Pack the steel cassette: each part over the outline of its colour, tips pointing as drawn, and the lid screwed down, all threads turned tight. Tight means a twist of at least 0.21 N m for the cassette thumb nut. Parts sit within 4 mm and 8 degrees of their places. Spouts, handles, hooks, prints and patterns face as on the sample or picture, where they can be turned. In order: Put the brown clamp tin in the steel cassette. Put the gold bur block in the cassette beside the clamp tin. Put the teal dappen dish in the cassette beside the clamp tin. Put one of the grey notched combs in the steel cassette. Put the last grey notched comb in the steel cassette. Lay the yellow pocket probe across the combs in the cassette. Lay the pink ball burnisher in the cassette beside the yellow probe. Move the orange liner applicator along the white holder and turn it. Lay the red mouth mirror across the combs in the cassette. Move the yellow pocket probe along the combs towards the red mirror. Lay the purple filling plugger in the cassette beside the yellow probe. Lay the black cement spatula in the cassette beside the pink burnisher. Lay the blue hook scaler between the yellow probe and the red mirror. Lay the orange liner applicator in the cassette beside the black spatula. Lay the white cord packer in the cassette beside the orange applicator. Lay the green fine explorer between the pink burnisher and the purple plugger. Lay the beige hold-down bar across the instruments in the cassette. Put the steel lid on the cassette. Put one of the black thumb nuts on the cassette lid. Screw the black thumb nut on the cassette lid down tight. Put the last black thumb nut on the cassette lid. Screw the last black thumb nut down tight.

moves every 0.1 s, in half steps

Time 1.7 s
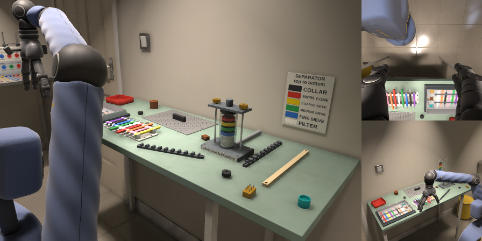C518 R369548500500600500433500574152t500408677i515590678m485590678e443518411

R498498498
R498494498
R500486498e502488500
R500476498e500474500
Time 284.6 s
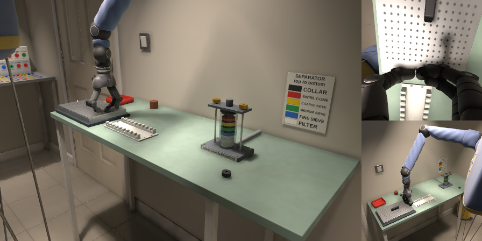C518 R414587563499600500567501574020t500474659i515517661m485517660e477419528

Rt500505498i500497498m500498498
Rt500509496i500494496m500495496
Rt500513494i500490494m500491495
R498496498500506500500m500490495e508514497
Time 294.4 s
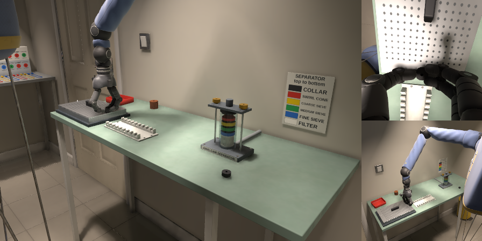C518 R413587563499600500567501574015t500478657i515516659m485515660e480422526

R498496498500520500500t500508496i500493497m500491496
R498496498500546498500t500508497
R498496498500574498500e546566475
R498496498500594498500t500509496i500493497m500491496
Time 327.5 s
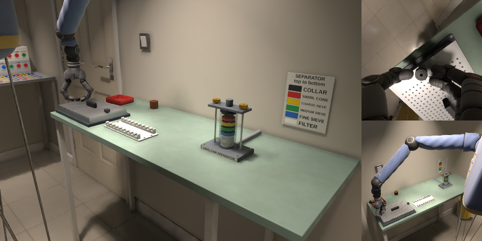C518 R362586613500600500598500519034t500471658i515528660m485527660e417433543

R498496498502404500500e466480502
R500496498500424500500e492510501
R498498498500454500500
hold
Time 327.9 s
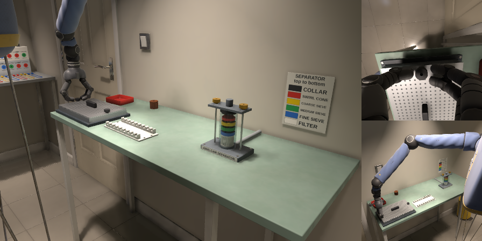C518 R362586613500600500578500562034t500471658i515528660m485527660e414430543

R498498498500498500500
hold
R498496496500500500500
hold
R500498498t500505500i500495500m500495500
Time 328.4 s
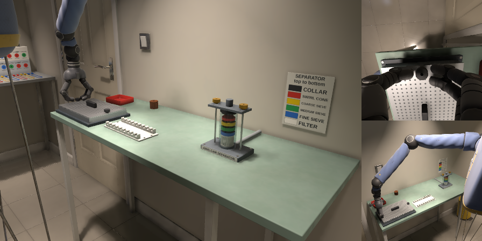C518 R362586612500600500578500562034t500471658i515528660m485527660e414429543

hold
Ri500495500m500495500
Rt500503500i500495500m500495500
Rt500498500i500495500m500495500
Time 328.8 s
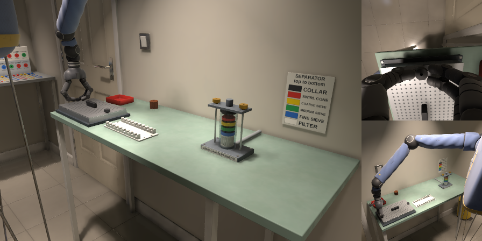C518 R362586613500600500578500562024t500476659i515522660m485522660e414429543

Rt500497500i500495500m500495500
Ri500495500m500495500
Ri500495500m500495500
Ri500499500m500495500
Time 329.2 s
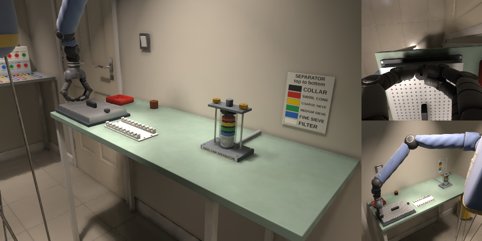C518 R362586613500600500578500562021t500473659i515516660m485516660e414429543

Ri500501500m500495500
Rm500498500
Rt500506499i500497499m500499499
Rt500510497i500493497m500495497
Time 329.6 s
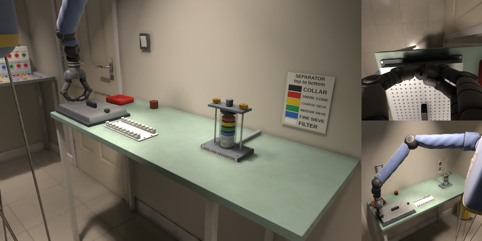C518 R362586613500600500578500562017t500475658i515516660m485514660e414429543

Rt500513495i500490496m500492495
R498498498500508500500t500509496i500492496m500493496e506522497
R498496498500530500500t500509496i500491496m500492496e518534498
R498496498500558500500t500510496i500490496m500491496
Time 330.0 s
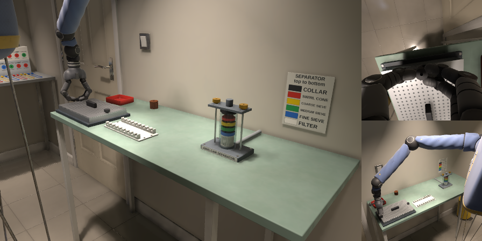C518 R362586613499600500587501550014t500477658i515515660m485513660e417432543

R498498498500586500500t500511494i500489495m500490495
R498498498500604498500t500513494i500489495m500489495
R498496498500610498500t500513493i500488494m500489494
R498498500500612500500
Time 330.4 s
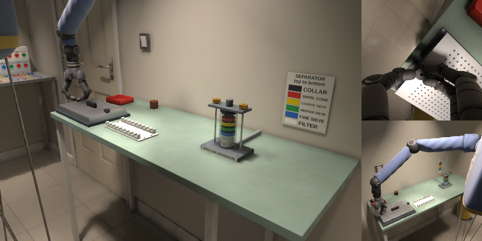C518 R362586612500600500597500476014t500478658i515515660m485513660e423441542

R498498500500612500500
R498496500498612500500
R498496500498612500500
R500496500500612498500
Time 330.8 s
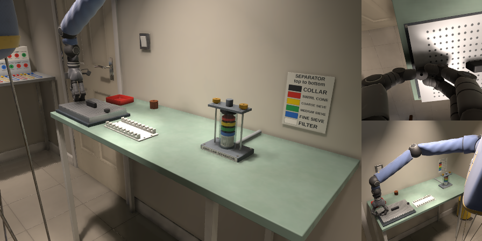C518 R362586612499600500556500417013t500478658i515515660m485512660e428451540

R500496500500610498500
R500496500500608500500
R500496500500606500500
R502496500500606500500
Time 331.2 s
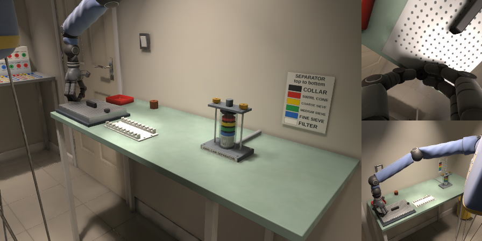C518 R362586613499600500470500405013t500478658i515515660m485513660e431461538

R502496498500606498500
R502496498498606498500e489532491
R500496498500606500500
R500496498500606500500
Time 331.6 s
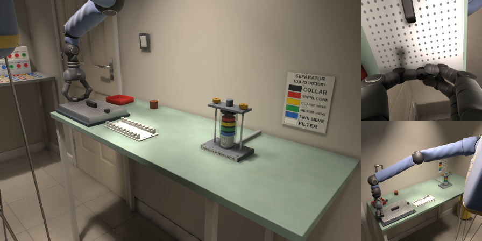C518 R362586613500600500416500446013t500478658i515515660m485513660e432468536

R500496498500606500500
R500496498500604500500
R500496498500602500500
R500496498500600498500e487522493
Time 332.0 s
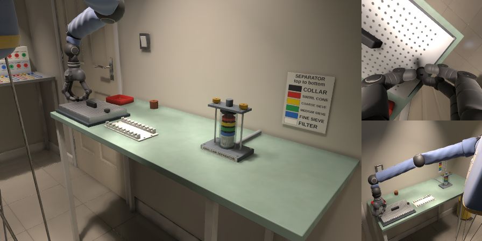C518 R362587613499600500405499530013t500478658i515515660m485513660e432475533

R500496496500600498500
R498496498500602500500
R498496498500602500500
R498496496500602500500
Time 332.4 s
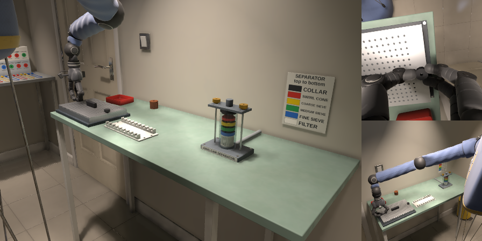C518 R362587613499600500451500587013t500478658i515515660m485513660e431480531

R498496498500598500500e485514496
R498496498500584500500e489490507
R496496498500566498500t500510495i500491495m500492496e493470511
R496496498500538500500t500503499i500497499m500497499e493472513
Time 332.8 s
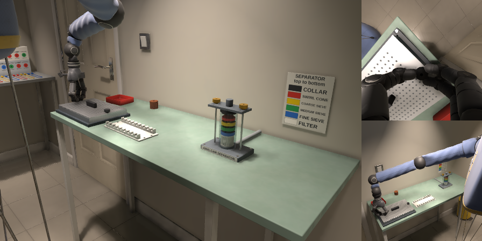C518 R362587613500600500506500600014t500478658i515515660m485513660e431480531

Rt500499500i500501500m500501500
Rt500498500i500502500m500502500
Rt500498500i500503500m500503500
Rt500497500i500504500m500504500
Rt500491501i500513500m500512499
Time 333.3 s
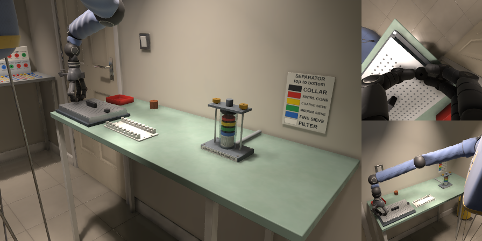C518 R362586613499600500508500600021t500474659i515518660m485516660e432478532

Ri500510499m500514499
Rt500498500m500509500
Rt500503499i500502500
hold
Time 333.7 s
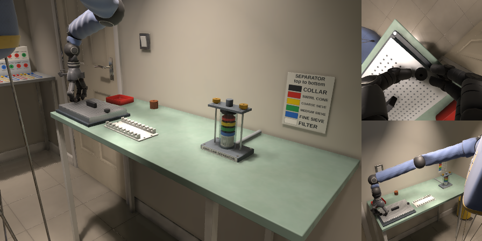C518 R362586613499600500508500600037t500468659i515528660m485528660e431478532

hold
R500498496500496500500
R500498496500476500500
R498498498500450500500
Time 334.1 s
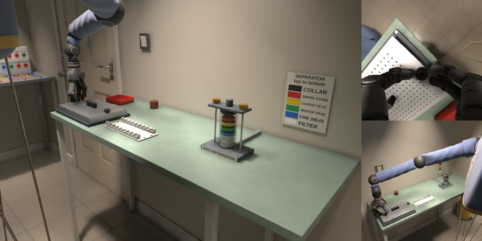C518 R362587612499600500500500600035t500471658i515528660m485528660e432478532

R498496498502424500500e489476513
R498496498502406500500
R500496498500400500500
R498498498500400500500
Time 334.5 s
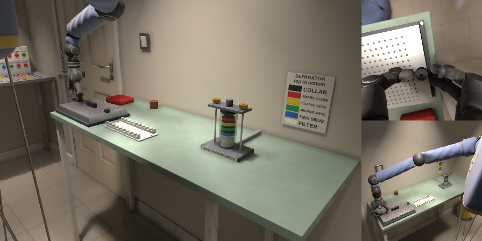C518 R362587613499600500440500580035t500471658i515528660m485528660e432472534

R498496498500398500500e487466511
R498496498500394500500
R498496498500394500500
R498496496500394500500
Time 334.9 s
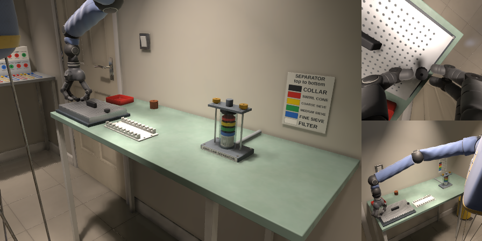C518 R362587613500600500401500515035t500471658i515528660m485528660e431465537

R500496498502394500500
R500496498502394502500e487464511
R498496498500394500500
R498496498500394500500
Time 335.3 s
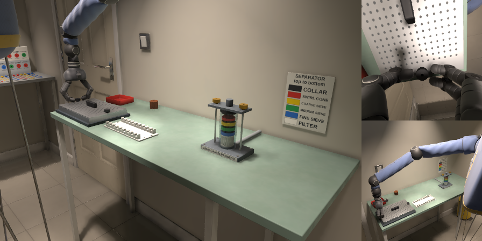C518 R362586613500600500415500448035t500471658i515528660m485528660e429456539

R498498496500394500500
R500498498500392500500
R498496498502388502500e477458510
R498496496502388502500
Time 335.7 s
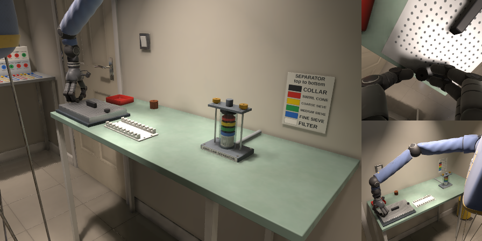C518 R362587613500600500489500401035t500471658i515528660m485528660e426448541

R500494498500390500500
R498496498500390500500
R498496498500388500500
R500498496502388500500
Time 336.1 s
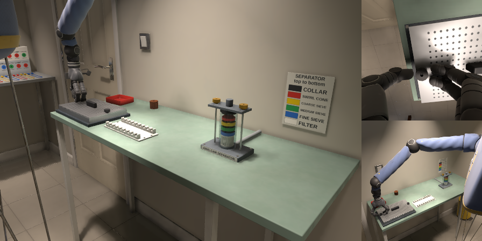C518 R362587613500600500566500425035t500471658i515528660m485528660e421438542

R498496496502388502500e460460504
R500496498500390502500
R498496498500390500500
R498500496500396500500
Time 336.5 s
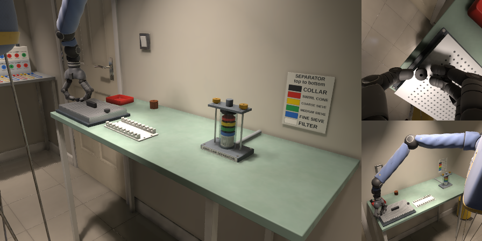C518 R362587613500600500600500498035t500471658i515528660m485528660e412428543

R498496498502402502500e480490500
R500496498502416502500e506510499
R500498498500434500500e510528501
R500498498500462500500
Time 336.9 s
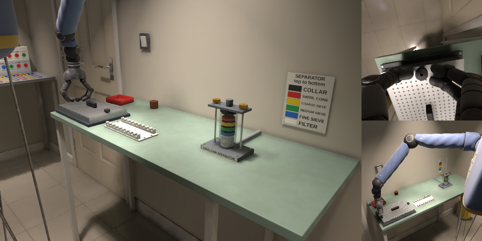C518 R362587612500600500582500557035t500471658i515528660m485528660e412427543

R498494500500486500500
hold
hold
hold
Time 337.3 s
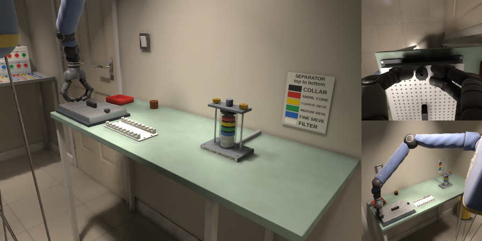C518 R362587613500600500578500562035t500471658i515528660m485528660e412427543

hold
Rt500506500i500495500m500495500
hold
Ri500495500m500495500
